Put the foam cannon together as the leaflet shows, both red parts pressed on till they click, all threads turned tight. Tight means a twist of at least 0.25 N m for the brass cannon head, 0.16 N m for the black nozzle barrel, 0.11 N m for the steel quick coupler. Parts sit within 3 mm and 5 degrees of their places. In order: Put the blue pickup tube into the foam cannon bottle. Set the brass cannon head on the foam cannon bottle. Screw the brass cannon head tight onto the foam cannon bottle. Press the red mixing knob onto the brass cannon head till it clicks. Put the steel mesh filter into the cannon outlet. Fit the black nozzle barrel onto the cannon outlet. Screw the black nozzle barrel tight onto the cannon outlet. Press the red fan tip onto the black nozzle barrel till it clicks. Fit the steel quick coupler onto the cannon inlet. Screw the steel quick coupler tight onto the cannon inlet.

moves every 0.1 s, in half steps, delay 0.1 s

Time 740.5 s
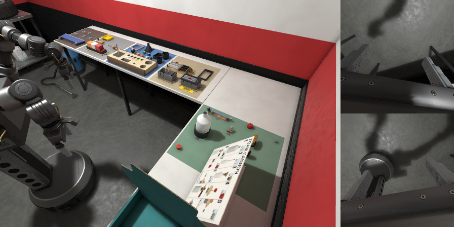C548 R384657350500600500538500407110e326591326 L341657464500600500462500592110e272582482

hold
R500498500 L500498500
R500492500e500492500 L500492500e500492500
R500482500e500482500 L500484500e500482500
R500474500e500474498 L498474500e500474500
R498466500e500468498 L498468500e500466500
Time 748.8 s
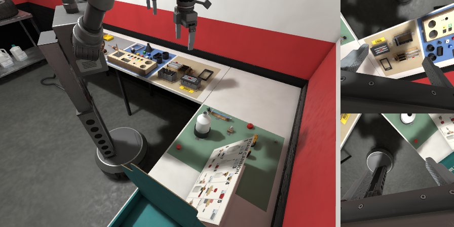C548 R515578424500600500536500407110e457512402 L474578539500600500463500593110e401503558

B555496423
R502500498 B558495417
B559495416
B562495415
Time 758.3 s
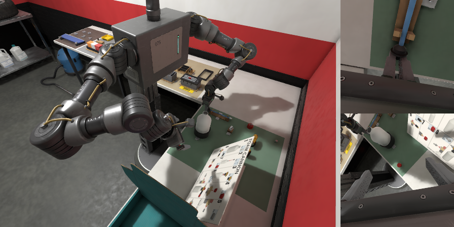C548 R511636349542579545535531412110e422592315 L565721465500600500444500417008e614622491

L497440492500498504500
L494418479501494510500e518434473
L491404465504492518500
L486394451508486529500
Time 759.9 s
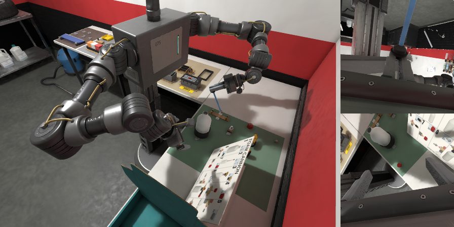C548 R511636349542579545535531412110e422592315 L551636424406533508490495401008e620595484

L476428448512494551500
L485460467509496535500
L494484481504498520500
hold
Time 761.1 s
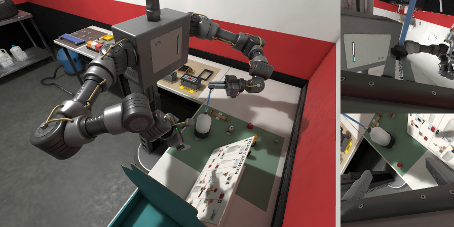C548 R511636349542579545535531412110e422592315 L547624415400500506494500400008e617608480

L500540500
L500554500
L500572500
L500586500
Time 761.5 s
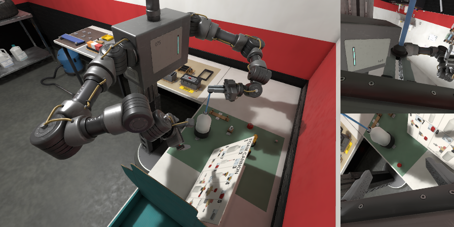C548 R511636349542579545535531412110e422592315 L547633415400499507493500400008e616610478

L500598500
L498600500500500500500
L498600500
L500596502
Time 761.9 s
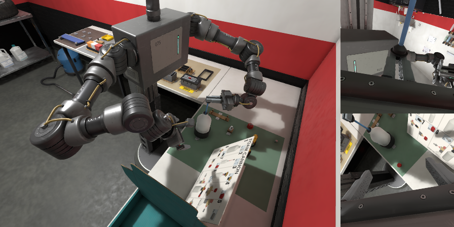C548 R511636349542579545535531412110e422592315 L547653415400498507493500400008e612614470

L500580502
L500566502
L498546500
L500534500
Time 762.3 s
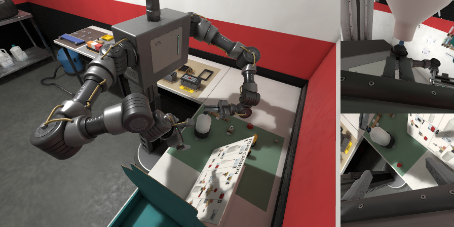C548 R511636349542579545535531412110e422592315 L547669415400499507493500400008e607619464

L500520500
L500514500
hold
hold
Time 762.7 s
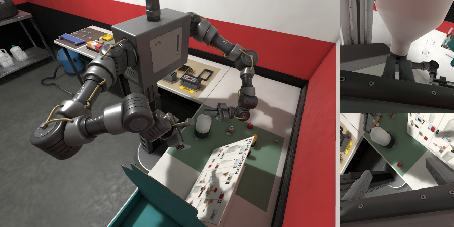C548 R511636349542579545535531412110e422592315 L547672415400499507493500400008e606620463

hold
L500500500502500500514
hold
hold
hold
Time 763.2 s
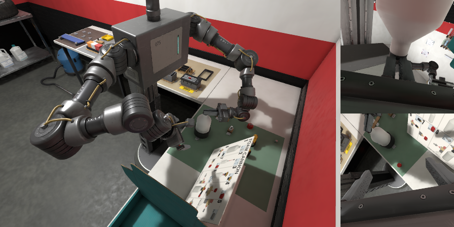C548 R511636349542579545535531412110e422592315 L547673415400499506494501400020e606620463

L502500500
L510500501
L522500500
L542502497500498498500
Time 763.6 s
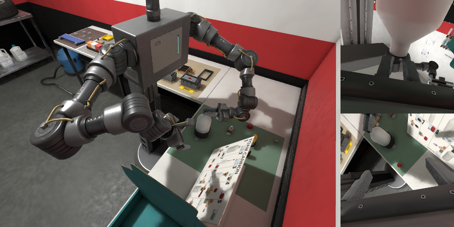C548 R511636349542579545535531412110e422592315 L547673415400499507493501400022e606620462

L563504493503496492500
L579510486508494481500
L590516479515490467526
L594520474520484453500
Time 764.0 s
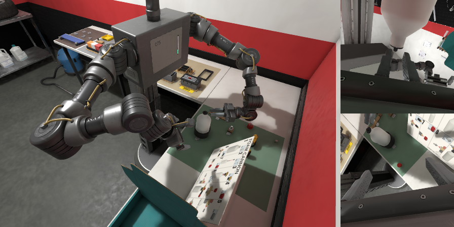C548 R511636349542579545535531412110e422592315 L561674413400507503497504400022e607613459

L597526470525478444500
L597528468527476438500
L597528468529474438500
L595528468529472438500
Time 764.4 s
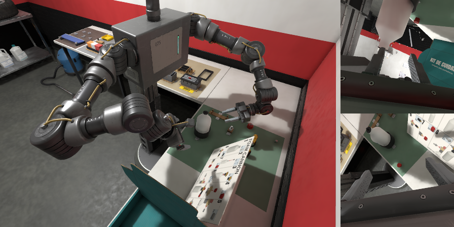C548 R511636349542579545535531412110e422592315 L578679407408539495513517402048e609605459

L593528468527470440500
L591528467527470440500
L591528469527468440500
L589526469525468438500
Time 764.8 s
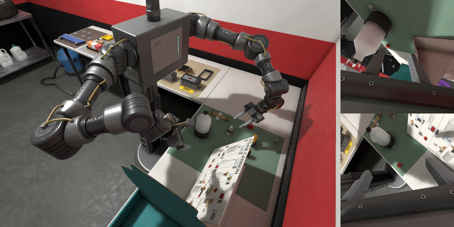C548 R511636349542579545535531412110e422592315 L599685400439578490545524414048e609596455

L587526469523468440500e479476460
L585528469521470440500
L581532473521470442500
L562536477516476451500
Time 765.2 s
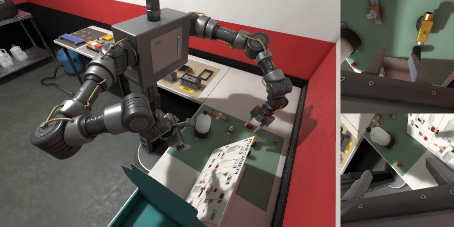C548 R511636349542579545535531412110e422592315 L617690394478597494571512430048e603593446

L545540484511482465500
L525538492506490480500
L510530497501496490500
L502518500e494524498
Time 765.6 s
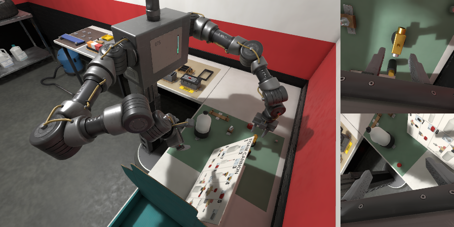C548 R511636349542579545535531412110e422592315 L625697391499600500579501439048e597598440

Le498514500
hold
hold
hold
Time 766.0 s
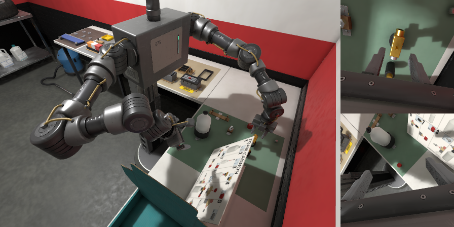C548 R511636349542579545535531412110e422592315 L625699391500600499579499439048e596601440

L500506500500500500490
L500516500
L498530502
L498540500
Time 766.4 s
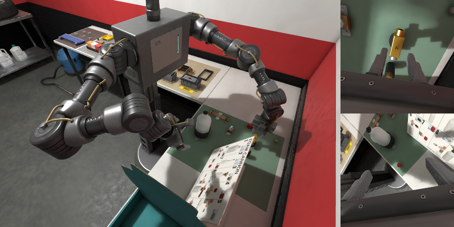C548 R511636349542579545535531412110e422592315 L625701391500600500579499439038e595604439

L498548500502502500500
L498548500
L498542500500502500500
L500532500
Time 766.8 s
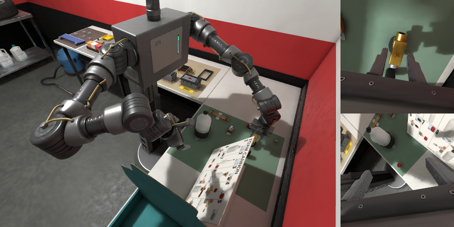C548 R511636349542579545535531412110e422592315 L625710391500600501579500439038e587614435

L500520500
L500514500
hold
hold
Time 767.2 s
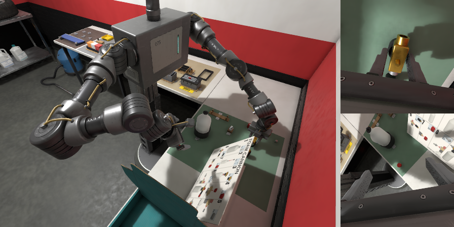C548 R511636349542579545535531412110e422592315 L625714391500600500579500438038e584618434

hold
L500500500500500500462
hold
hold
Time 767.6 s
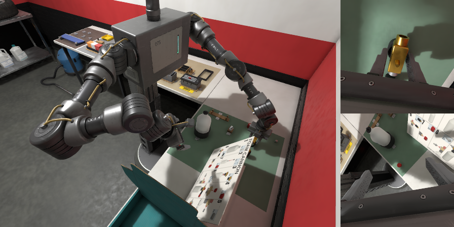C548 R511636349542579545535531412110e422592315 L625714391500600500579500438030e584618434

hold
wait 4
R501504506497494494500 L500490502
R505512512493488487500 L498476502500502500500
R508522523486476477500 L490458501500512502500
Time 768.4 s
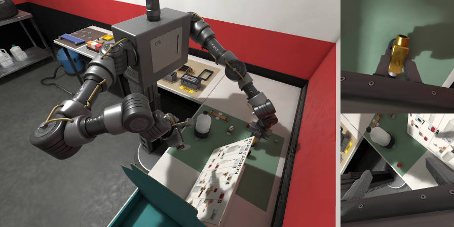C548 R511636349542579545537530412110e421592315 L625714391500600500579500438026e584618434

R511530533479468468500 L478444504500526502500
R513538539473460460500 L461436507502544502500
R514542543472458456500 L447436510502558502500
R514544545470458453500 L437442513502566504500
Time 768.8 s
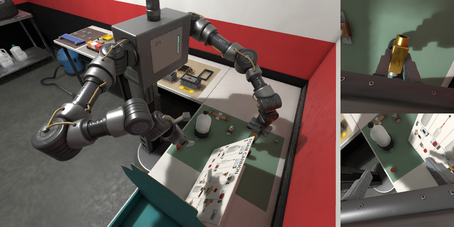C548 R514643356550575544562505422110e418599316 L619703392499600501563501423026e598601441

R514546543466458453500 L433446514500570504500
R514544543464460455500 L432446516500572504500
R516544544463460457500 L432446518500572504500e517430513
R516544544461462457500e493540511 L434444521500570504500
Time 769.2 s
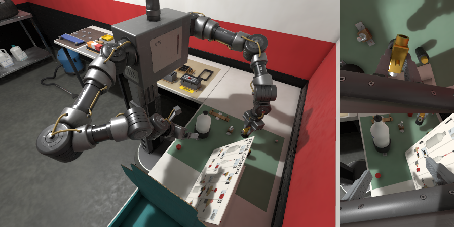C548 R517652365560568543577466446110e416607319 L606692395498600501519502402026e604588446

R514544543460464455500 L432446520500570504500
R514542543458466454500 L432444520500572504500
R514544543457466456500 L432448522500570502500
R514544543455468456500 L432444522498570502500
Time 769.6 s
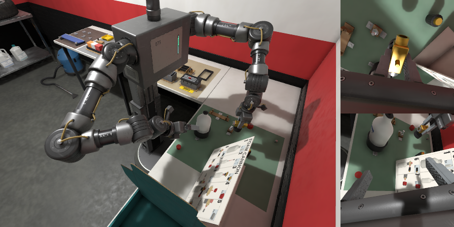C548 R520660372568561541573436475110e415614321 L595683398497600502476501403026e604578447

R514544543453468456500 L432446522498572502500
R514542543451470458500 L434446523498572502500
R514542543449472458500 L432448522498572502500e480442494
R514544543449474458500 L434448523500570500500
